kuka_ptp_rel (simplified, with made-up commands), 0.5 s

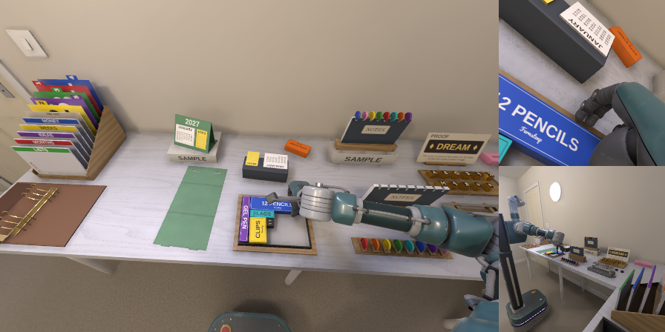R joints 65 55 -93 126 25 -73 85, 470 -129 30, 3 0 -100, 100 -4 3, 60, tips 15 8 124, 23 82 126, 7 83 125, -10 42 58, -22 41 53. Torso joints 635. Base. Camera 132 1 594, 67 4 -74, 6 -100 0

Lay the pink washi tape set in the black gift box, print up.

PTP_REL {A1 3.63, A2 3.42, A3 0.49, A4 -0.20, A5 4.60, A6 2.46, A7 -3.44}
GRIP(64.3)
SET_thumb({thumb_x 0.0, thumb_y -1.0, thumb_z 0.0})
SET_index({index_x 0.1, index_y 4.1, index_z 0.0})
SET_middle({middle_x 0.0, middle_y 3.3, middle_z -0.6})
SET_ring({ring_x 0.1, ring_y -0.8, ring_z 3.6})
SET_little({little_x 0.1, little_y -0.2, little_z 2.7})
SET_torso({t1 -0.9})
